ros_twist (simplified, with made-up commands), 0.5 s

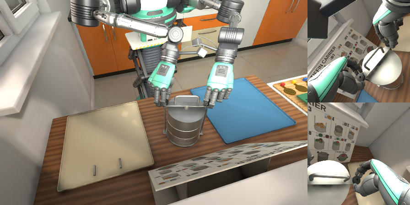R 590 -154 205, 2 0 -100, 64 -77 1, 25, tips 15 27 125, 24 67 125, 7 66 125, -10 40 66, -22 40 59. L 655 -6 206, 1 -1 -100, -75 66 -1, 26, tips 15 -27 125, 24 -67 125, 6 -67 126, -10 -40 66, -21 -39 60. Base. Camera 987 -325 624, -68 22 -70, 35 94 -5

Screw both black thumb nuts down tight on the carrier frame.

right_twist: {linear: {x: 0.000, y: 0.000, z: 0.000}, angular: {x: 0.00, y: 0.00, z: -0.01}}
right_gripper: {position: 0.006}
right_thumb: {thumb_x: 0.001, thumb_y: 0.022, thumb_z: -0.006}
right_index: {index_x: -0.001, index_y: -0.010, index_z: -0.002}
right_middle: {middle_x: -0.002, middle_y: -0.011, middle_z: -0.003}
right_ring: {ring_x: 0.000, ring_y: 0.000, ring_z: -0.003}
right_little: {little_x: 0.000, little_y: 0.000, little_z: 0.000}
left_twist: {linear: {x: -0.001, y: 0.000, z: 0.000}, angular: {x: 0.01, y: 0.01, z: -0.11}}
left_gripper: {position: 0.007}
left_thumb: {thumb_x: 0.001, thumb_y: -0.022, thumb_z: -0.006}
left_index: {index_x: -0.002, index_y: 0.010, index_z: -0.002}
left_middle: {middle_x: 0.000, middle_y: 0.012, middle_z: -0.005}
left_ring: {ring_x: 0.000, ring_y: 0.000, ring_z: -0.002}
left_little: {little_x: 0.001, little_y: 0.000, little_z: -0.003}
cmd_vel: {linear: {x: 0.000, y: 0.000}, angular: {z: 0.000}}
